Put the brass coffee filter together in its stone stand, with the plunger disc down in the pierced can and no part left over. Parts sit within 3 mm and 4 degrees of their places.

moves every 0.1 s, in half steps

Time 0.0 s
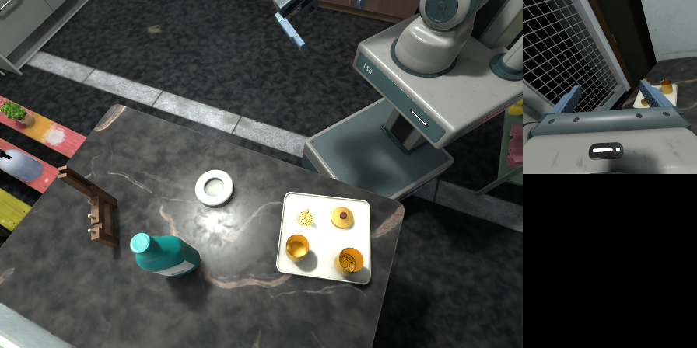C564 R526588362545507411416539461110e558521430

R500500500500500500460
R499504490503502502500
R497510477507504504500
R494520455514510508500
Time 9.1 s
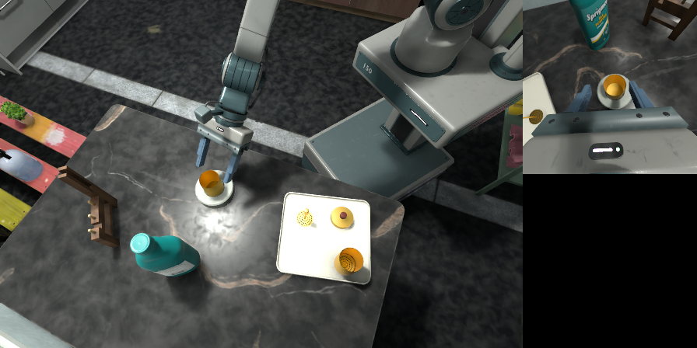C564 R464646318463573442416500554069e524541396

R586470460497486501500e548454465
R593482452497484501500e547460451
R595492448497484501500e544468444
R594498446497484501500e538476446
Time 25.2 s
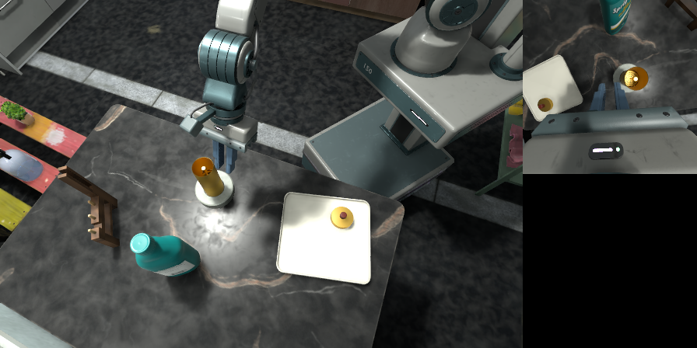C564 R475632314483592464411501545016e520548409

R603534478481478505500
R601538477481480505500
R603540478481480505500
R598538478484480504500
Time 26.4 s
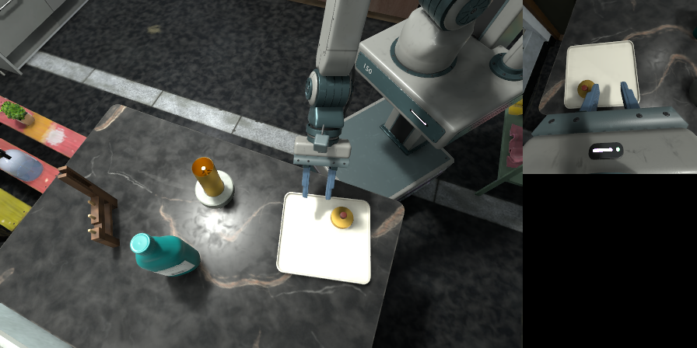C564 R523651303494575434401501511039e542528376

R585536485485482505500e503522435
R564526489489486503500e497522454
R543518493492490502500e495518472
R520508498
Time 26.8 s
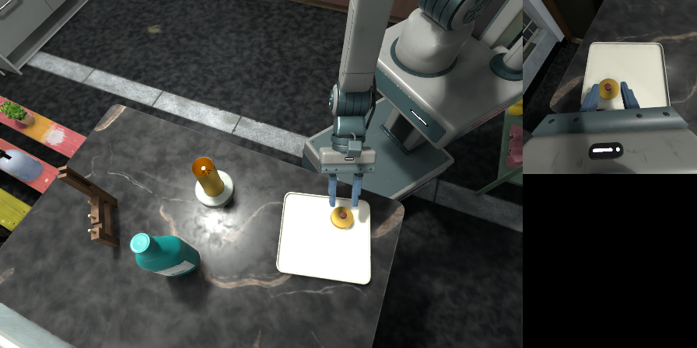C564 R537657301498569428400498501039e542532366

hold
hold
hold
R501510494
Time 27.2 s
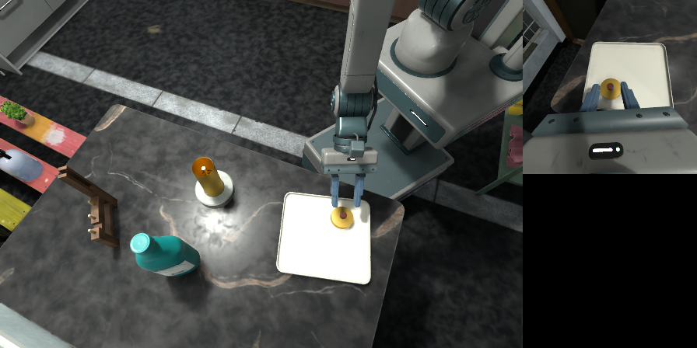C564 R538658301498569428400498500039e542533365

R501520487
R500532479501500498500
R500538479
R500534484
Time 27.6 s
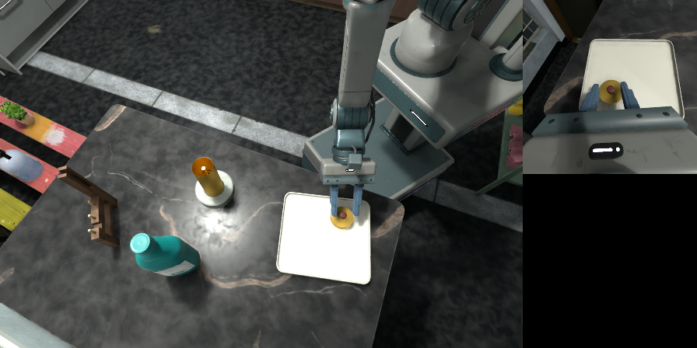C564 R538664297499569428400499500039e539538360

R500522488
R499510495
hold
hold
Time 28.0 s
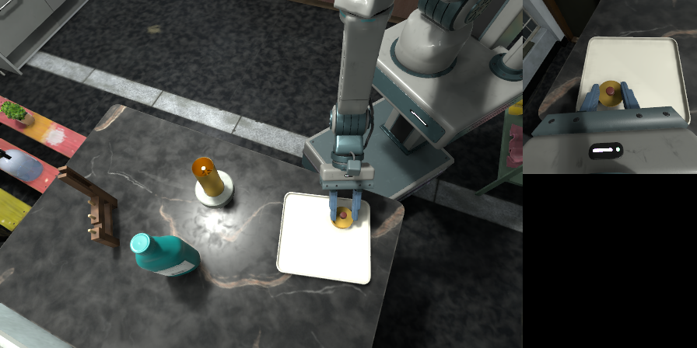C564 R538667296499569428400499501039e538541358

R502500501498500499461
hold
R500500500500500500500
hold
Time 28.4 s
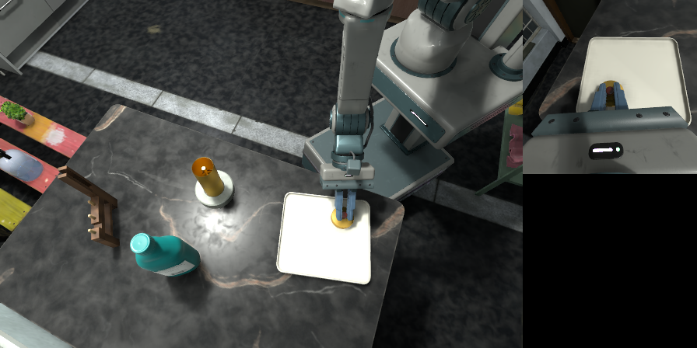C564 R538667296499569428400499501013e538541358

hold
hold
R497484501
R493464500500502500500
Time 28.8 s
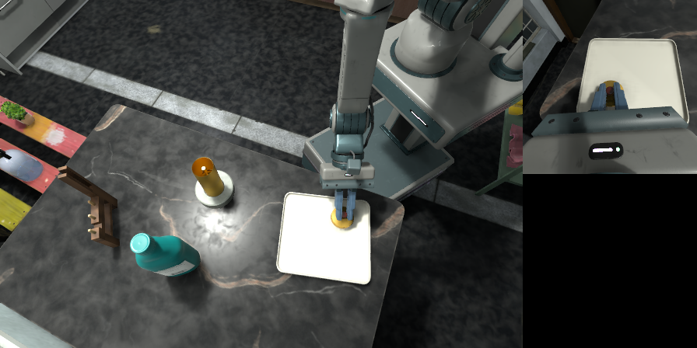C564 R538665295499569428400499501013e538540358

R476440505500506500500
R457428510500510500500
R437424517500512500500
R421428521500516500500
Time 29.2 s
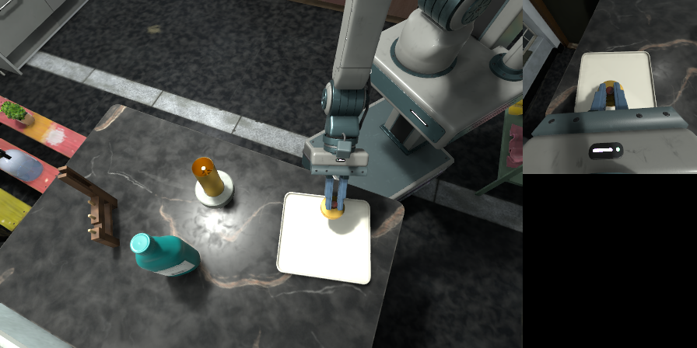C564 R528650298494569428400499508013e544530369

R411438522500518500500
R404446523500520500500e500480560
R401452524500520500500
R400456525497520501500
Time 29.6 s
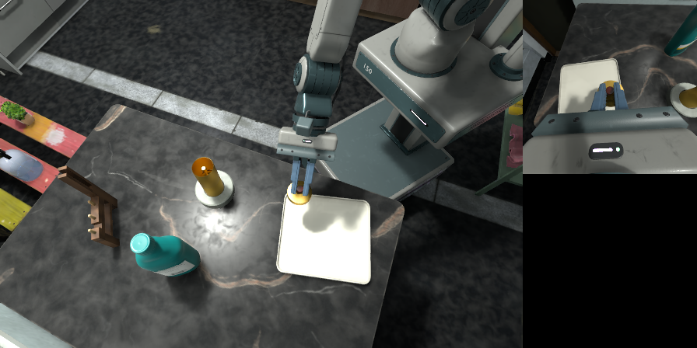C564 R508639303484569430402500522013e545525382

R400460525499522502500
R397464526500522500500
R394466527500522500500
R394466527500522500500
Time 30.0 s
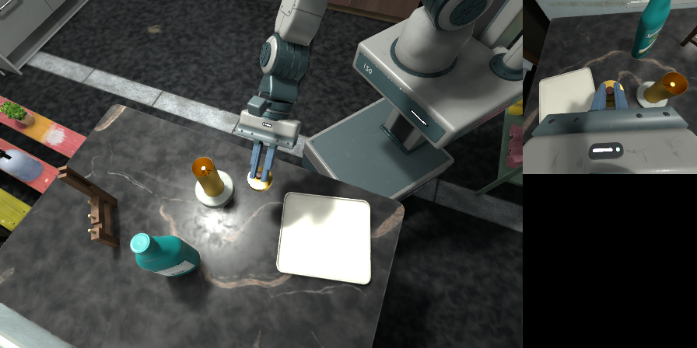C564 R487632309474569432407500536013e542525389

R397466526500522500500
R396468528500522500500
R398476529500522500500
R404482526499520502500
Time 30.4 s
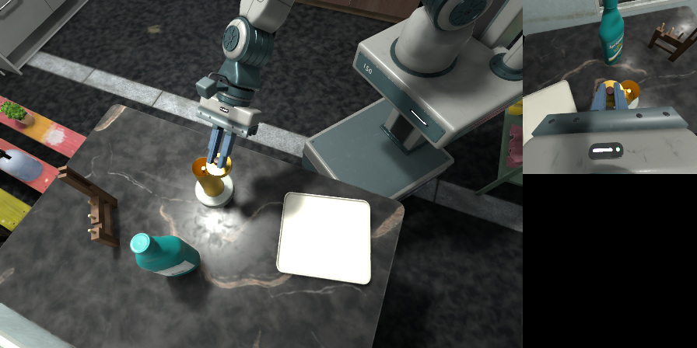C564 R469626314465569437412500548013e540527391

R430494517499516502500
R454504512500510500500
R478506506500506500500
hold
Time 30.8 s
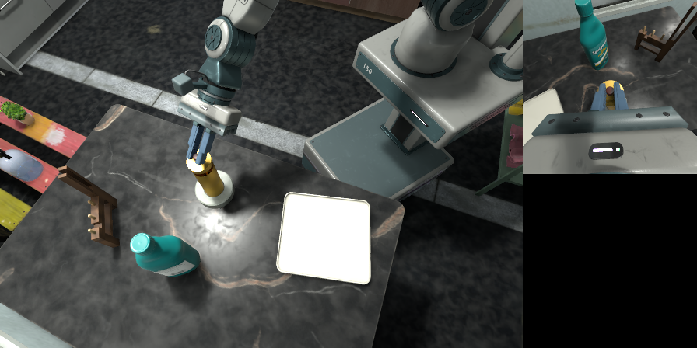C564 R458626316460569439417500555013e537530389

hold
hold
R501508498
R501516498
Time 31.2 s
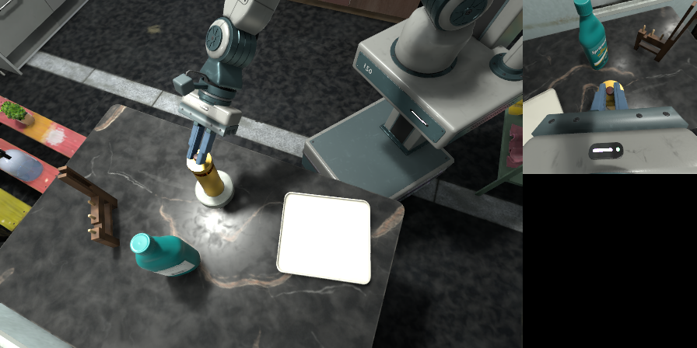C564 R458626316460569440417500556013e536530389

R501522498
R501524498
R500522500
R502522501
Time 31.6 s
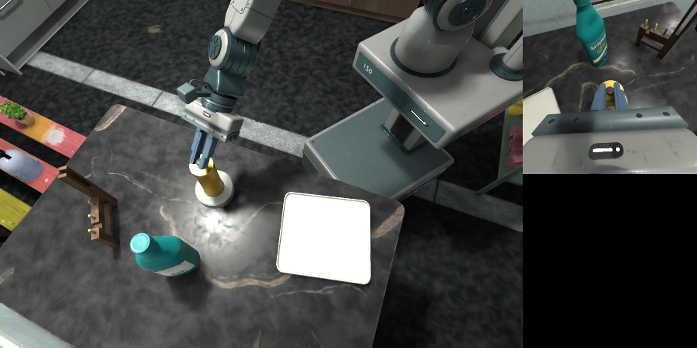C564 R458632316460569440417500556013e533533391

R502520501
R500518500503500499500
hold
R500508500
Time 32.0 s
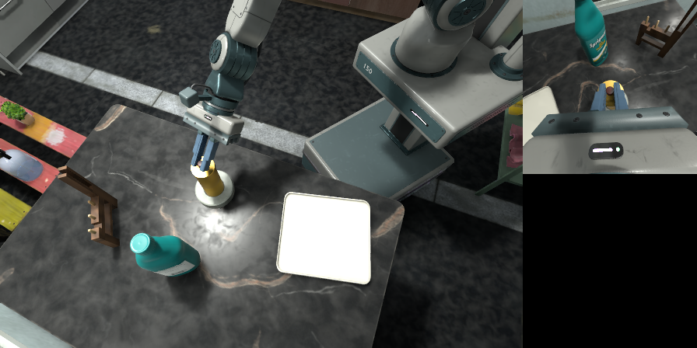C564 R458634316460569440417500556013e531534392

R500508500
hold
hold
R500504500500500500500
R500502500500500500521
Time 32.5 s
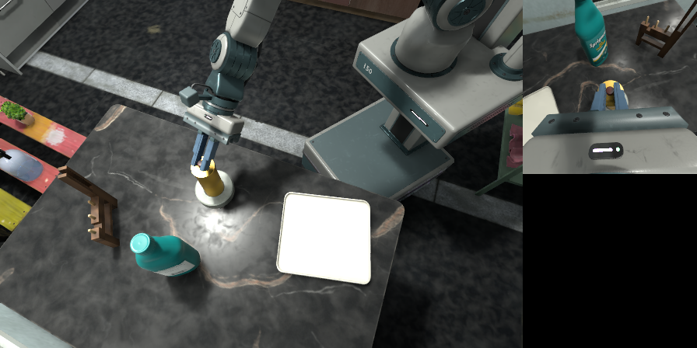C564 R458634316460568439417500556015e531534392

R500500500
hold
hold
R500498500
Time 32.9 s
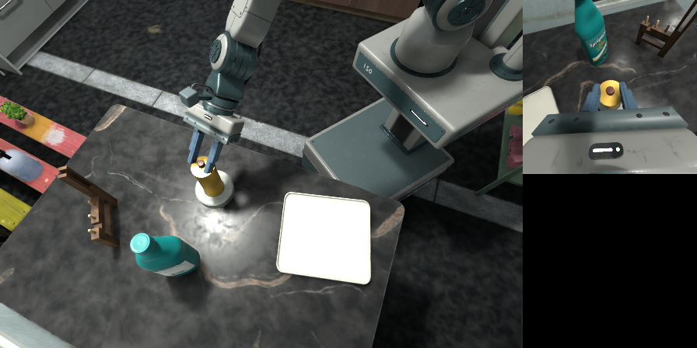C564 R458634316460569440417500556034e531534392

R504488505
R510474510
R517452522
R521434531
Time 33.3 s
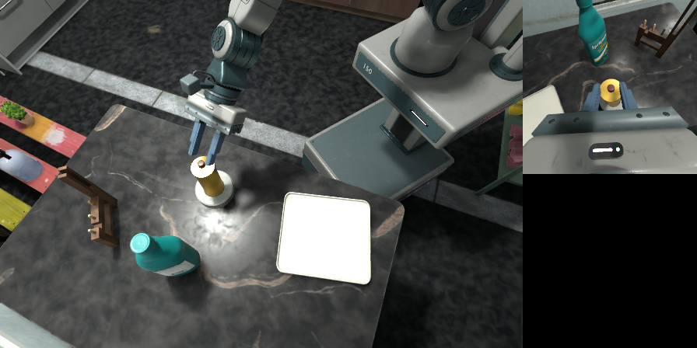C564 R460629318460569440417500556034e536530392

R522424534
R522428534
R516444528
R511462518
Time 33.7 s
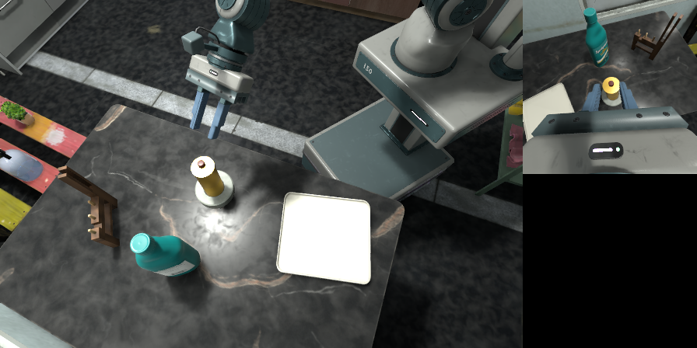C564 R464614325460569440417500555034e549521392

R504482509
R501494503
hold
hold
